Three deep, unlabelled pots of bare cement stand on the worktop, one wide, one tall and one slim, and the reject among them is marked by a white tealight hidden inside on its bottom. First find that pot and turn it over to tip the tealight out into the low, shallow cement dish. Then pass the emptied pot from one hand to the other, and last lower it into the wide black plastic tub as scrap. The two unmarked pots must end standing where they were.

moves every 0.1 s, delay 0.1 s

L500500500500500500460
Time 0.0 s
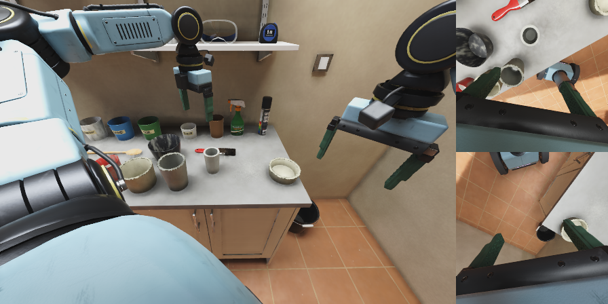C539 R564557306500600500427500569110e598534247 L475555365500600500572500431110e411507329

L497503500500500500460
L492508500500500500460
L487512501499500499460
L484514501499500499466
L483516500
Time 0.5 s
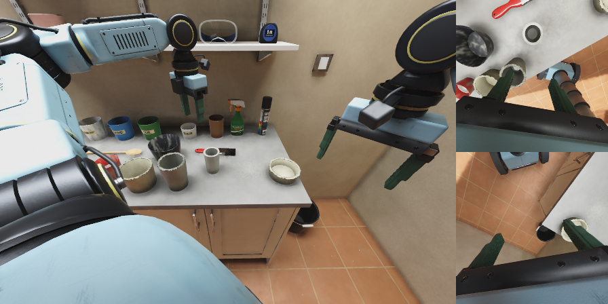C539 R564557306500600500427500569110e598534248 L471559366501600499572499431058e408512329

L483516500499500500500e491560506
L487515500e499566509
Re500499500 L488515500499500500500e502552503
L487513500e498532497
L486512499500500500500e496522494
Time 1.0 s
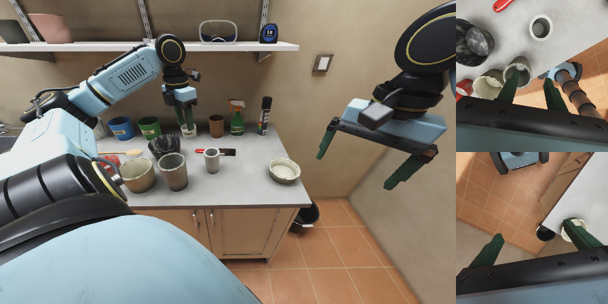C539 R564557306500600500427500569110e598534247 L464568365502600498572497431045e405541331

L488511500e493515492
L488511501499500500500e493510492
L487514500499500500500e493512491
L477524500499500499500e489523483
L466534500499500498500e484528474
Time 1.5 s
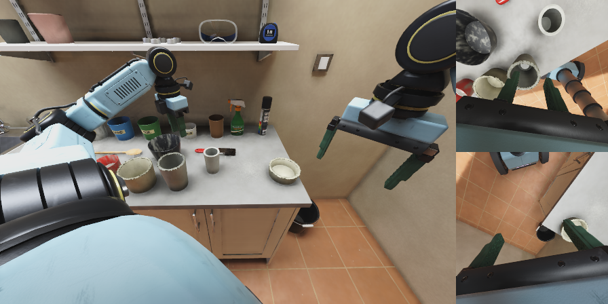C539 R564557306500600500427500569110e598534247 L456574365503600497572496431045e401550327

L463536501498500498500e482522471
L469531501e483508475
L479522500e487500482
L486514500500500500500e492501488
L493506501
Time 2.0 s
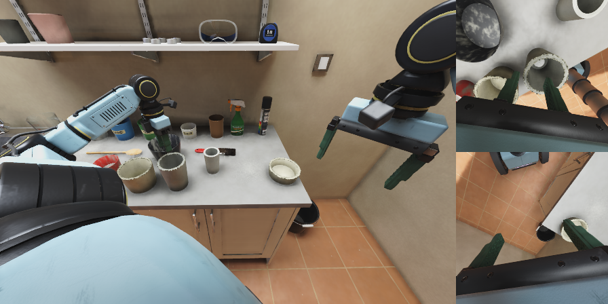C539 R564557306500600500427500569110e598534248 L440590365505600495572493431045e393558314

hold
hold
hold
hold
L500505500
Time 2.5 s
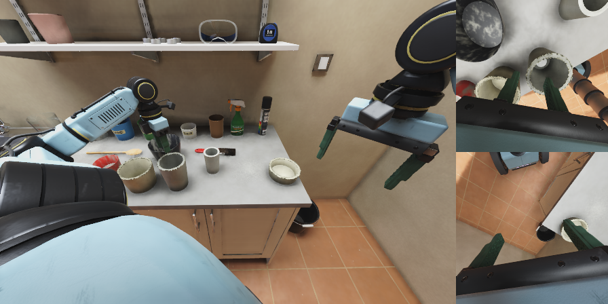C539 R564557306500600500427500569110e598534248 L439591366505600495572493431045e392559313

L500511500
L500519499
L500526500
L499530500
L499529500
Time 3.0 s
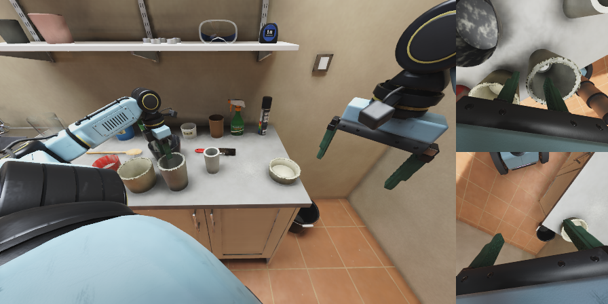C539 R564557306500600500427500569110e598534248 L439601366505600495572493431045e392561311

L500521499500499500500
L500512500500499500460
L500506500500500500460
L500503500500500500460
L500501500500500500472
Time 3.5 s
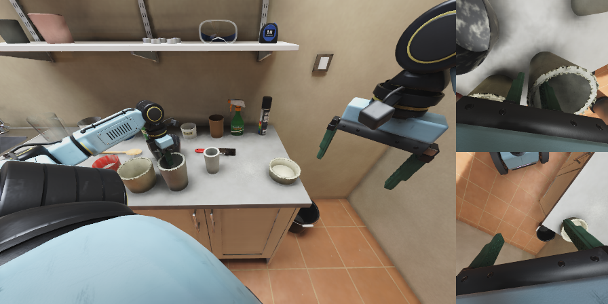C539 R564557306500600500427500569110e598534248 L439609365505600495572493431021e392563309

hold
hold
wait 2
L500496500
L500492500
L500486500
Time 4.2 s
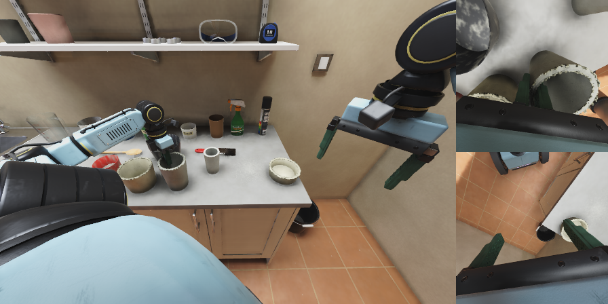C539 R564557306500600500427500569110e598534247 L439609365505600495572493431010e392563309

L501482499
L501481499
L501485500
L500491500
hold
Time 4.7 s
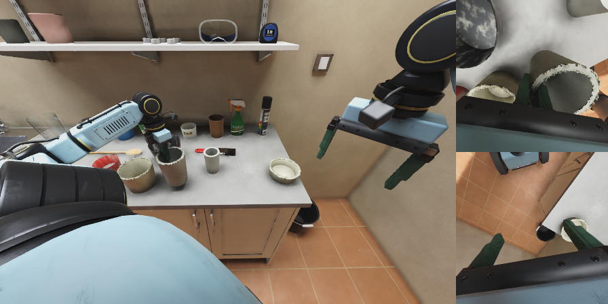C539 R564557306500600500427500569110e598534247 L439602365504600495572493431010e392562310

hold
L501498500499500498500
hold
hold
R497504501500503504500e502499498 L507497498e500493504
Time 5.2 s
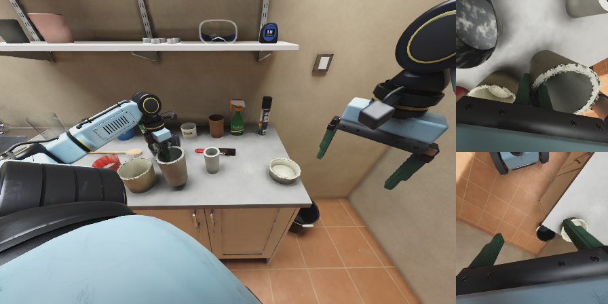C539 R564557306500600500427500569110e598534247 L439602365505600495572493431010e392562310

R493510504501507508500e505499495 L516497497e502491508
R489519508501514514500e509503491 L529498497
R483526511501519520500e510510490 L541498496
R479531514502523525500e510525490 L551498495
R477534516502525527500e508541489 L556498494
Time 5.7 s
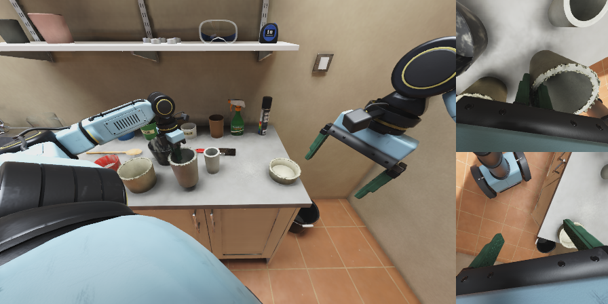C539 R557566311476597504447483583110e601535244 L453602364505600495572493431010e394556316

R476534518502526529500e504553487 L558497494
R476534518502527529500e501558483 L559497493
R477533519503527529500 L559497494
R478533519503527528500 L559498494
R480533519502527528500 L559498494
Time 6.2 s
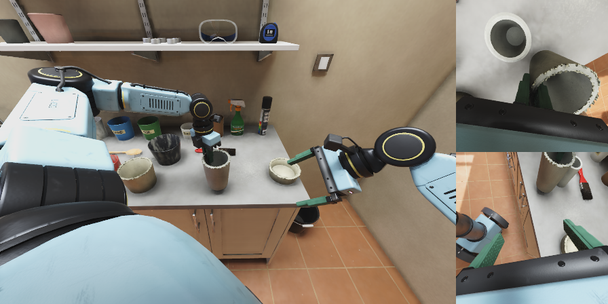C539 R545585321438572530507467594110e602562237 L484603361505600495572492431010e412529336

R480532520502527529500 L557499493
R481532520503527529500 L550502494499501499500
R482531519503526528500 L540505495e549482507
R484529518502525526500 L525507497e538486503
R486525515502522523500 L513508500
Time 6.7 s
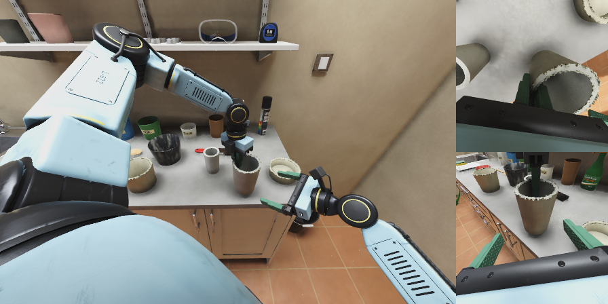C539 R534602332432535565564485575110e592590225 L510606358505600494572493431010e443513346

R490519511502516516500 L505507500
R494513507501511510500 L501504500
R498506503501506505500 L501500500
hold
R500500500500500500500
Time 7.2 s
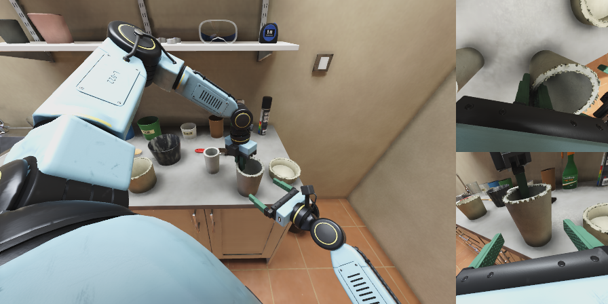C539 R531609336442519580581500559110e579602219 L512609358505600494572492431010e449512347

hold
L500500500500500500535
hold
L500498500
L499493500
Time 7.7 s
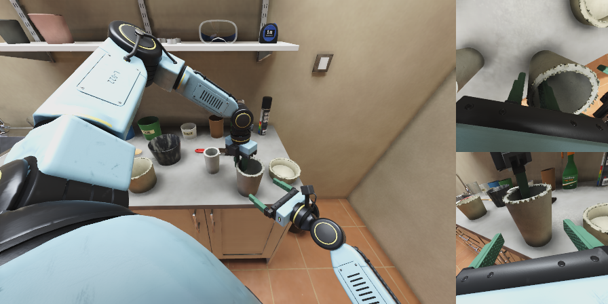C539 R531609336442519579581500559110e579602219 L512609358505600495572493431032e450512347

L498487500
L497474501500499500500
R500499500 L494462503
L488454506
L482452508500500500500
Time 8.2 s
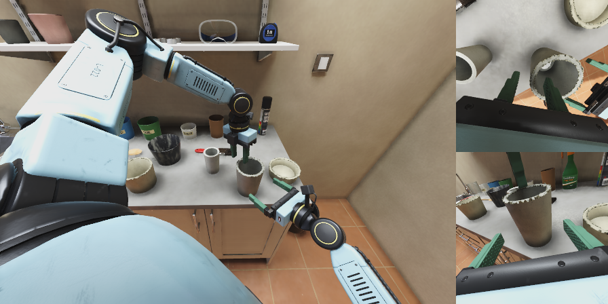C539 R531609336442519579581500559110e579602219 L510595359505600495572492431045e444508345

L477457509
L476464508
L482475507
L488484505
L494493503
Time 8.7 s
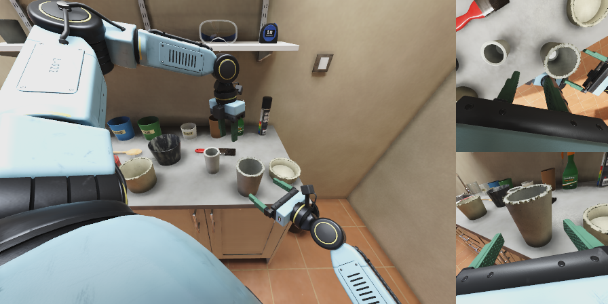C539 R531609336442519579581500559110e579602219 L500576364506600495572492431045e430505339

hold
hold
hold
R497502504
R494505509
R490509515 L500500500
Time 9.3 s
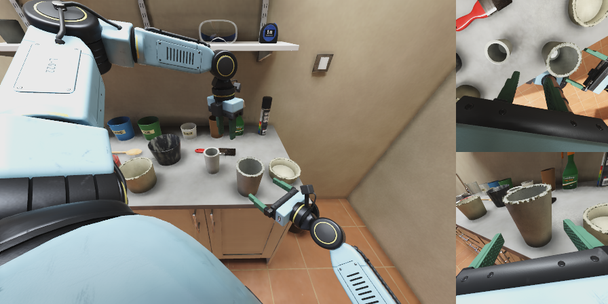C539 R531609337442519579581500559110e578602220 L499575364505600495572492431045e429505339

R486511521
R483512525
R482512527
R484510523
R487507519
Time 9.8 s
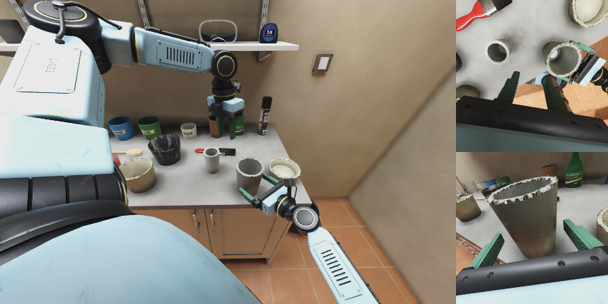C539 R523615348442519579581500559110e567601231 L499575364505600495572493431045e429505339

R492505512
R495503507500500500466
R498502504
R499500502
hold
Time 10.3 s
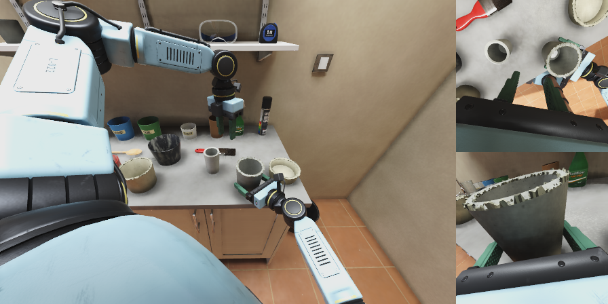C539 R518617355442519579581500559094e560598238 L499575364505600495572492431045e429505339

hold
hold
hold
R500497500
R500492500
R500486500e511496501
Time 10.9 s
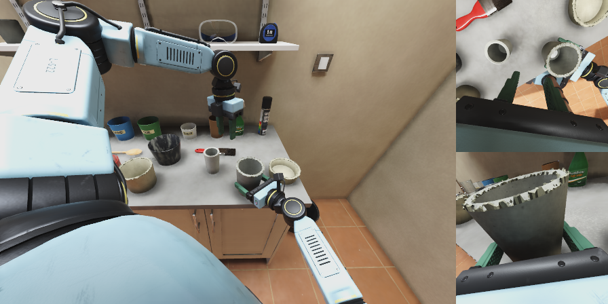C539 R518617354442519579581500559094e560598237 L499575364505600495572492431045e429505339

R499481501
R499481500
R500485500
hold
hold
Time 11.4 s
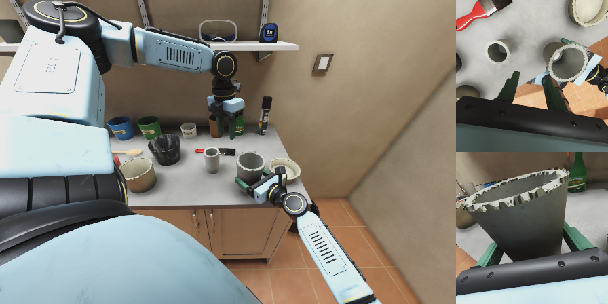C539 R518610355442519579581500559094e565596238 L499575364505600495572492431045e429505339

hold
R504493501501501497500
R510487502502503493500
R519479505503504486500
R527476507504505480500
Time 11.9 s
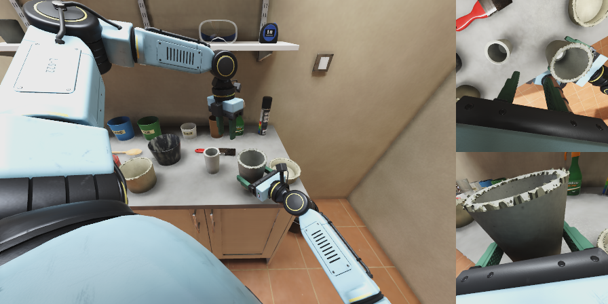C539 R521607355446523581582493557094e568595238 L499575364505600495572492431045e429505339

R537476511506507476500
R544483512506508474500
R550491514506508473500
R554499515506509472500e509491504
R556504515506509472500e507492504
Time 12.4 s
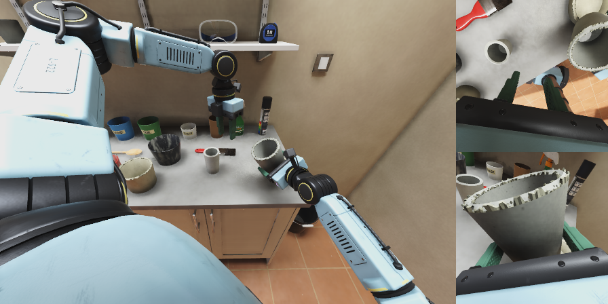C539 R544599362472535590575449543094e576588240 L499575364505600495572492431045e429505339

R556504514506508472500e504493504
R555504514506508472500e501494505
R555503514506509472500e496495508
R554502514506509472500e491495510
R551501513505507472500e487494512
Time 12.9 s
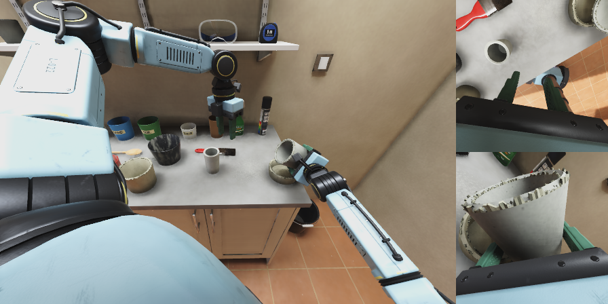C539 R574602371506530595542413525094e578584243 L499575364505600495572492431045e428505339

R539498511503505471500e485494514
R525495509501502471500
R507490508498498471500
R495488506495496471500
R486486505494495470500
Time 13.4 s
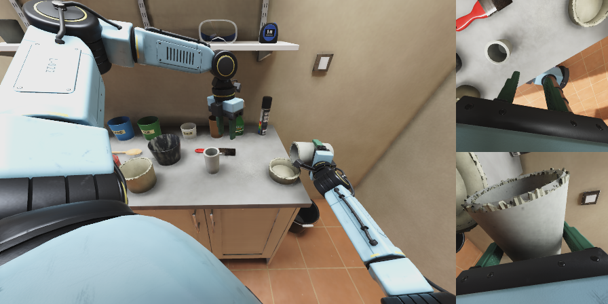C539 R589600377523520595491403522094e571580250 L499575364505600495572492431045e429505339

R482485504493494470500
R480486503493494471500
R481488502493494471500e508487505
R482490503493494471500
R483491503493494471500
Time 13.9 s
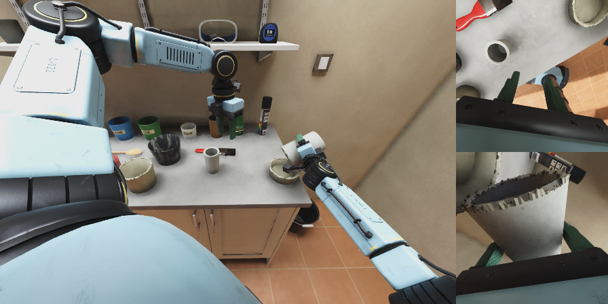C539 R579594379524519595438428530094e574575252 L499575364505600495572492431045e429505339

R485495503493494474500
R487496503495495477500
R491496503496497483500
R494497502497498489500
hold
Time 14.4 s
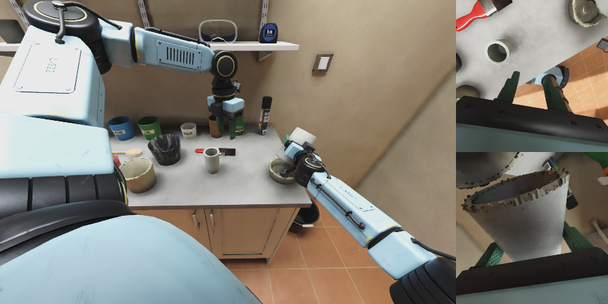C539 R572592381524519595412463529094e573569255 L499575364505600495572492431045e429505339

hold
R500498499501500500500
hold
hold
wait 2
R502498499501501505500
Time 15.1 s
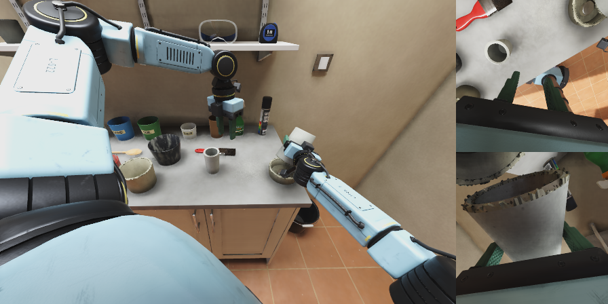C539 R572592381524519595411466529094e573569256 L499575364505600495572492431045e429505339

R506497498503502512500
R513497496506504522500e507506496
R518498495508507531500e506509493
R522501494510508538500e503514491
R523503494512508542500e501516491
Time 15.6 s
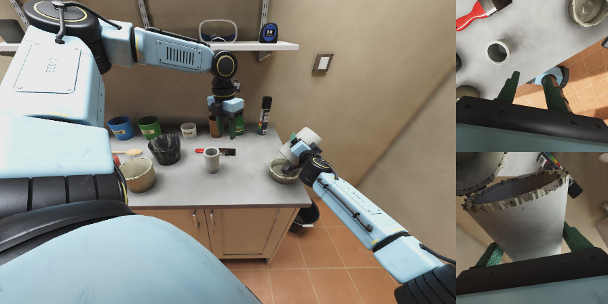C539 R577592380524520595428437531094e575571254 L499575364505600495572492431045e428505339

R524509493511509543500
R519513492510508543500
R505513491506505542500
R489508489502501539500
R468501487497496536500
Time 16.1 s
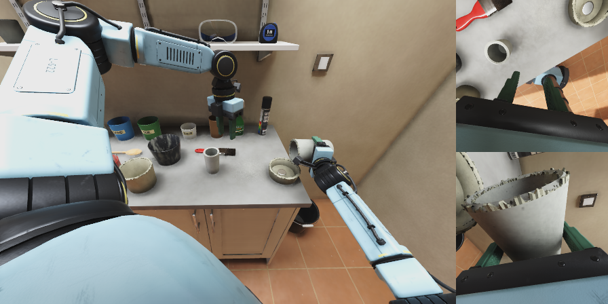C539 R588598376521522595503403522094e574580248 L499575364505600495572492431045e428505339

R451499484493491535500e522498488
R439495483492487534500e520495492
R437495481491486533500e513496495
R436498481490486533500e506498497
R438503481491486533500e500502500 L501500499
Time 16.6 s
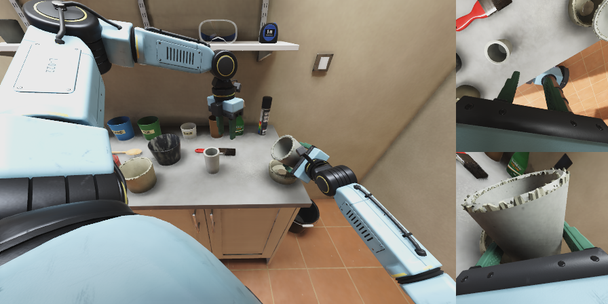C539 R562598367485538591557428539094e583580243 L499575364505600495572492431045e429505339

R440512482491486534500e490511499 L507502496500497500500
R444519483491486533500 L516505493500492500500
R450522484492487530500 L527510488500488500500
R457520486493489527500 L533513485500485499500
R468515489495492520500 L529512486500487499500
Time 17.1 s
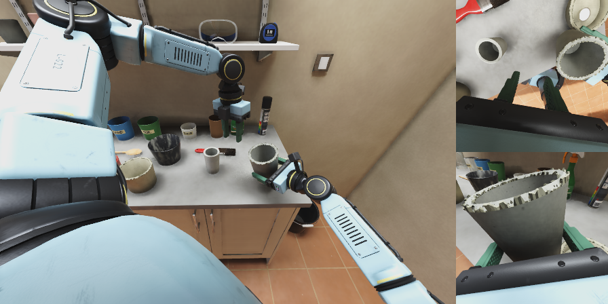C539 R531605358441529575573480565094e575587242 L506577361506600495579493439045e435502340

R479509493497495512500 L519508489500491500500
R490504496498498506500 L509504494500495500500
L503501498
hold
hold
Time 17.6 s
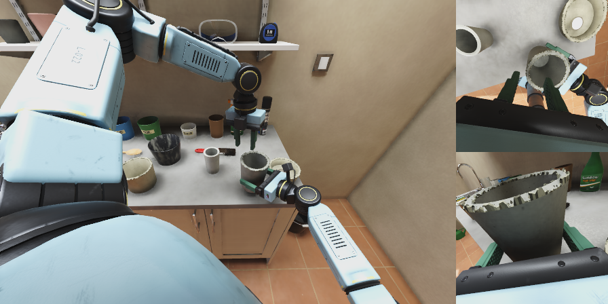C539 R521611354430519568570500572094e566591243 L515581357507600496587492452045e444499341

L500503500
R500498500 L500508500
L500515500
L500521500
L500527500
L500530501
